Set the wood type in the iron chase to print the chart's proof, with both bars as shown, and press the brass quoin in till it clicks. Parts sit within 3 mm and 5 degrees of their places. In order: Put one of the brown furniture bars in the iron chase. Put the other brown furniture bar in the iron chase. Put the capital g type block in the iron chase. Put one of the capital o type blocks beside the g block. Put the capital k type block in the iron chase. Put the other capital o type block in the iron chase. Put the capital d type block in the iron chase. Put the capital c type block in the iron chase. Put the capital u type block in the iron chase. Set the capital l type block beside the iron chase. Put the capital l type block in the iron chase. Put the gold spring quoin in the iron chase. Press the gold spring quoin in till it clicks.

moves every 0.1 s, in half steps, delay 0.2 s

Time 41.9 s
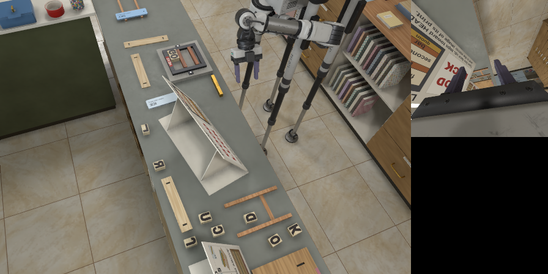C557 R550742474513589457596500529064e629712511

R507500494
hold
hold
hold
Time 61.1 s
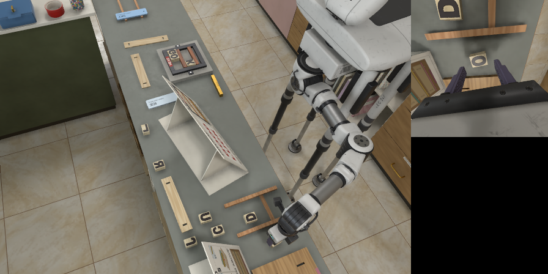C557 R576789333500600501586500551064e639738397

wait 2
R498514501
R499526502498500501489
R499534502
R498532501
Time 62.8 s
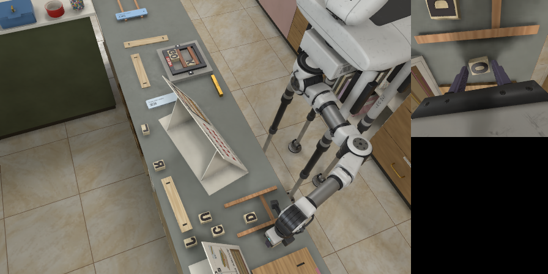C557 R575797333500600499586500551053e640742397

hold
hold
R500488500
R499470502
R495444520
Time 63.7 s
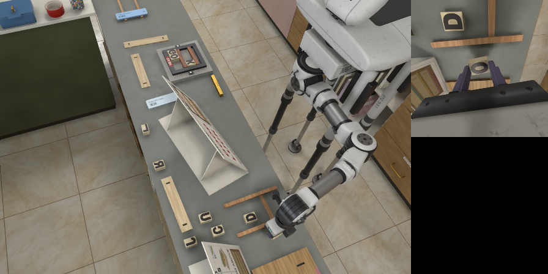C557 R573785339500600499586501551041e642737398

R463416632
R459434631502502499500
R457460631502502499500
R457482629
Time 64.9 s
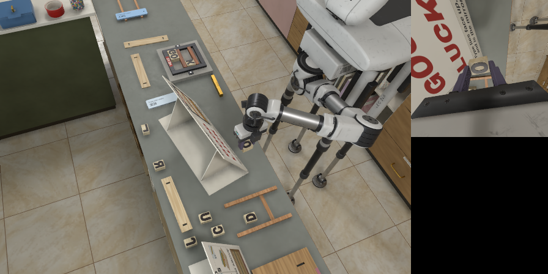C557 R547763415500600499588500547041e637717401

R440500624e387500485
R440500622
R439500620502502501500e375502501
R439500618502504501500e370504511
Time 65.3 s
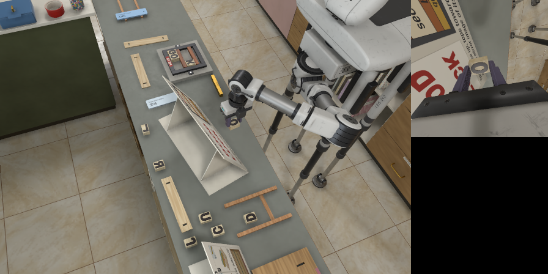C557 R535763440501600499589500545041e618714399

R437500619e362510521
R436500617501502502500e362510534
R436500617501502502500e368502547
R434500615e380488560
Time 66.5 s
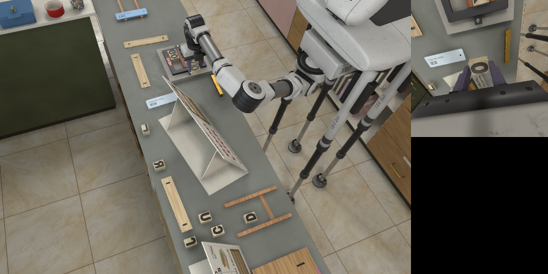C557 R495765511501600500591499540041e544715432

R430564608501502502500
R437562598
R446556580
R461542557501502504500
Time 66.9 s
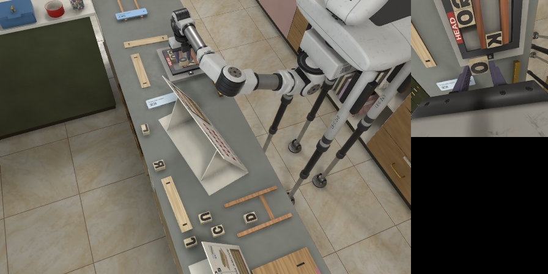C557 R481777534501600500592499539041e530721454

R473526535
R486514515
hold
R498500499
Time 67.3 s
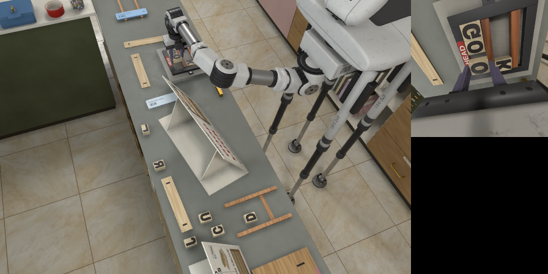C557 R474784545500600500593500538041e525727469

hold
hold
R500500500
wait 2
R500502500499500498500
R502506501
R502512501
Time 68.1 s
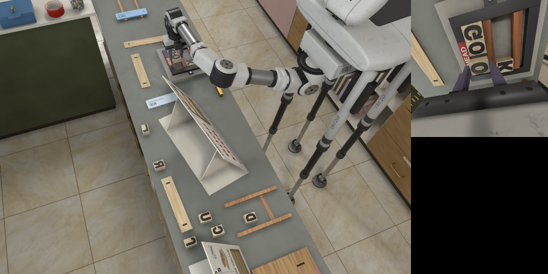C557 R474785545499600500593500538041e525727469

R500514500
R500512500
R500512500
R500512500
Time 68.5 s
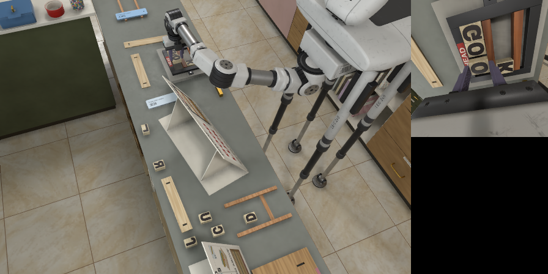C557 R474787545500600500593500538041e525728470

R500512500
R500512500
R499512502
R499512502
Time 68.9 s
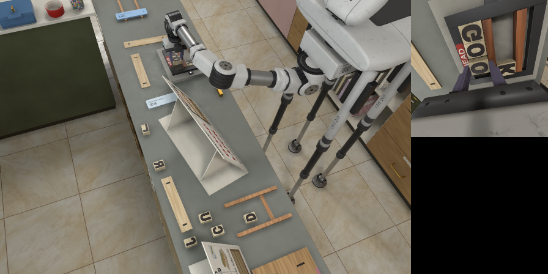C557 R474789545500600500593500538041e524730469

R497510505
R499508502
R501506502
R500504500
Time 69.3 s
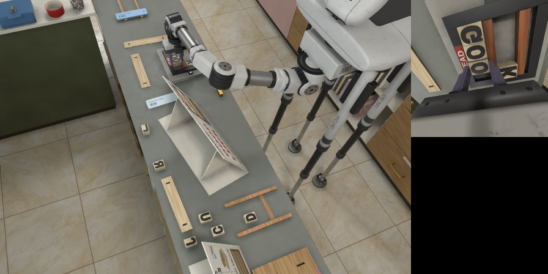C557 R474791545500600500593500538041e524731470

hold
hold
R500500500499500498510
R500500500500500500506
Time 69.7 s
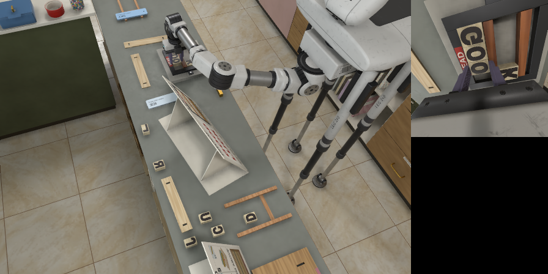C557 R474792546500600500593500538041e524731470

hold
hold
hold
R503486495500496500500
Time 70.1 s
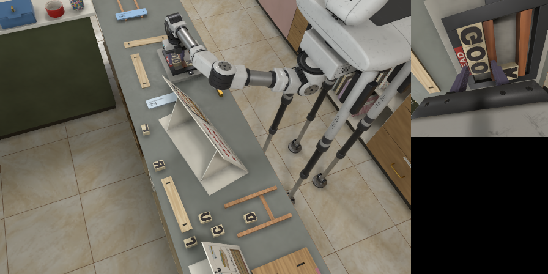C557 R474792546500600500593500538051e524731470

R506466486500494500500
R517440460500482500500
R533420428500468500517
R548410401500456500500
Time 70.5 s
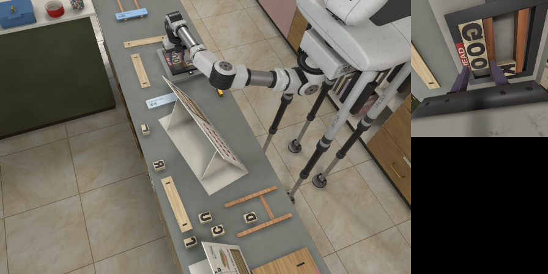C557 R475788544500600500591500541047e524729469

R558410385499448498500
R565426381499444498500
R570446382499444498500e569478386
R572470383499444498500e571500387
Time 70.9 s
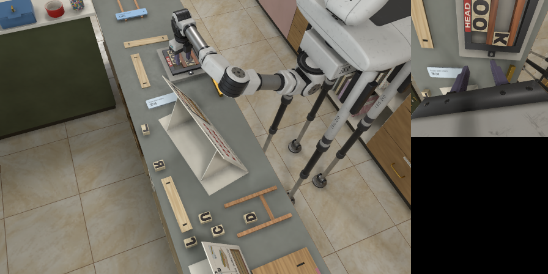C557 R484770524500600500574500567054e533718451

R572488383499444498500e579502393
R574498382499442498500
R576502384499442498500
R577502386499444498500
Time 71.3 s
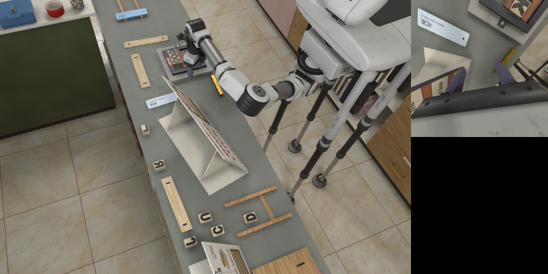C557 R498764500499600500543500590064e548715428

R578502388499444498500
R576500388499444498500
R575500386499444498500
R575502384499444498500
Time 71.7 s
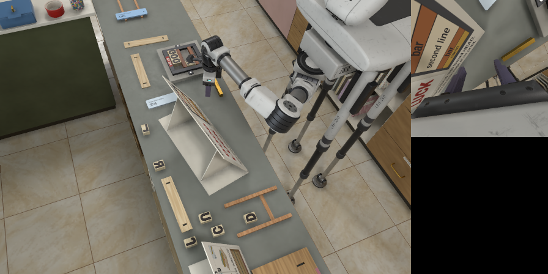C557 R514764477499600500505500600064e570712411

R575502384499442498500e639510461
R573500385499442498500
R571500386499444498500
R568500384500444500500
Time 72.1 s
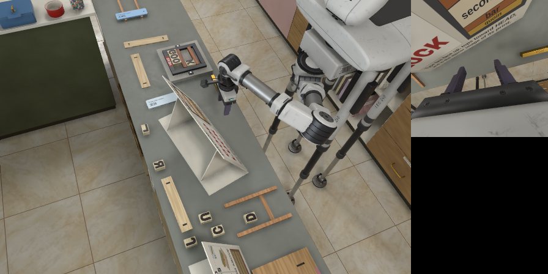C557 R529764454499600500466500594064e598713401

R566500383500444500500
R563500380499444498500
R558500379499444498500
R551500377500444500500
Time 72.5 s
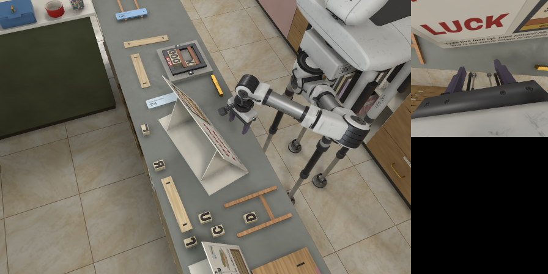C557 R543764430499600500432499573064e625715399

R546500374500444500500
R541512371500444500500e546512514
R535526369498444499500e529518506
R523546366498444499500
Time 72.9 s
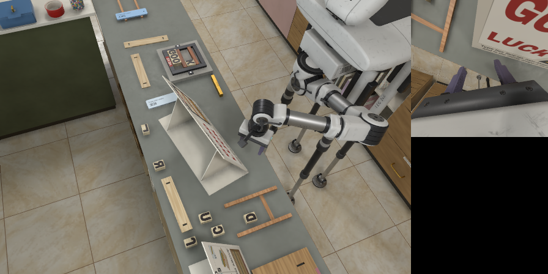C557 R552764408499600501411499546064e642717403

R513560365498444501500
R501568366498446501500
R491570371498448501500
R481566387498454501500
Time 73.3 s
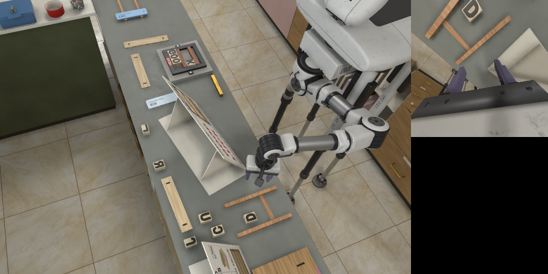C557 R559775378500600501400500503064e646721403

R479558406498460501500
R479542435498472501500
R484526461498484501500
R491512482
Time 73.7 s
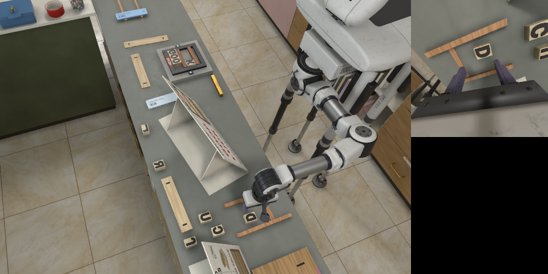C557 R556787357500600501404500472064e638728399

hold
hold
hold
R498500501
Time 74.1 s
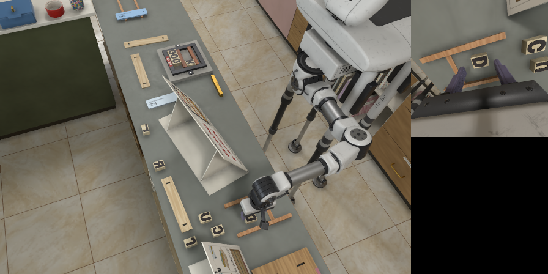C557 R555790353500600500405500468064e634730397

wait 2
R498512501500498500500
R498524501500498500489
R498532501
R498530501500498500500
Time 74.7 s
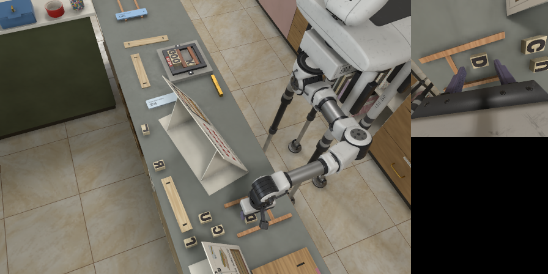C557 R555790353500600500405500468064e634730397

R498524501
R500516500
hold
hold
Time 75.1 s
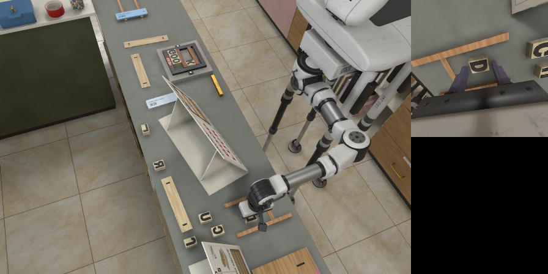C557 R554796353500600500406500466053e634733397

hold
R500500500500500500482
hold
hold
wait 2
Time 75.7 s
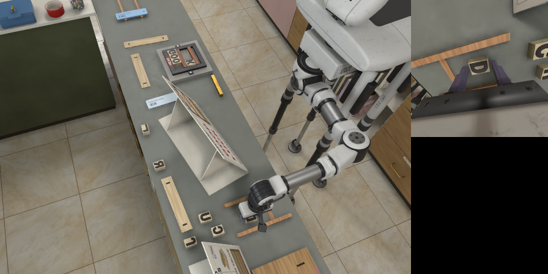C557 R554797353500600500406500466053e634733396

hold
R501490502
R501470502500502500500
R504444520500510500500
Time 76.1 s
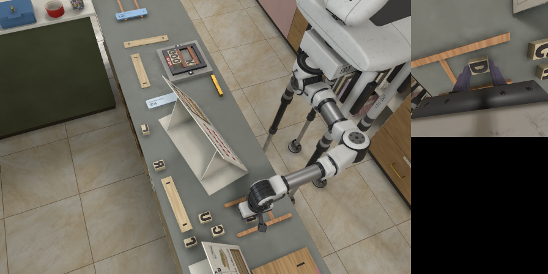C557 R554797353500600500406500466041e634733396

R508424548500520500500
R512412582500534500500
R511406609499546498500e541454526
R505408626499554498500e534460523
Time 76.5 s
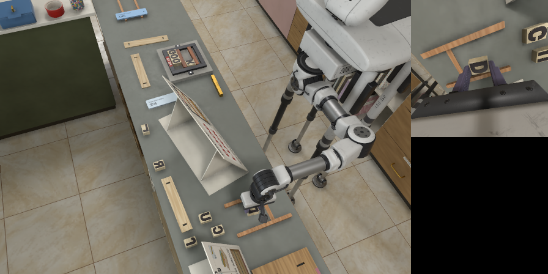C557 R555785360500600499403500475041e637728398

R497412632502558499500
R489426632504558499500
R481444633501558498500
R472468631501558498500
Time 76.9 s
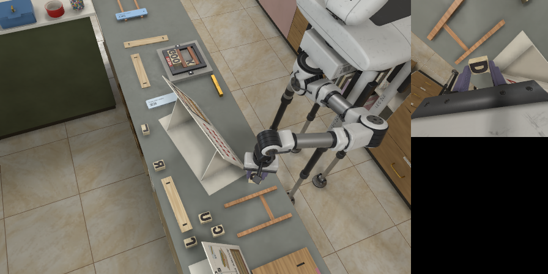C557 R555766384499600499401500513041e644719403

R465486629502560499500
R458498627502560499500
R451502625502558499500
R446502622502558499500
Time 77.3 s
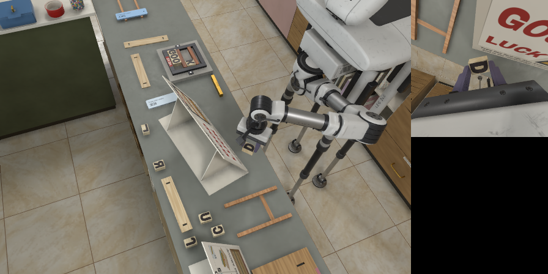C557 R549760410500600499414500551041e640715403

R441502619502558501500
R438500616502558501500
R436500615502558499500e378496496
R433500613500558500500e370496505
